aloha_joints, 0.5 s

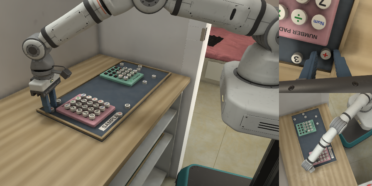R joints -18 72 50 1 58 11, 751 229 28, -1 0 -100, -11 99 0, 30. Torso joints 540. Base. Camera 278 765 482, 22 -83 -51, -96 -28 4
[-0.306, 1.261, 0.869, 0.011, 1.019, 0.193, 0.27, 0.540, 0.000, 0.000, 0.000]

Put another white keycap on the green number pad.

[-0.306, 1.265, 0.864, 0.010, 1.020, 0.198, 0.00, 0.540, 0.000, 0.000, 0.000]
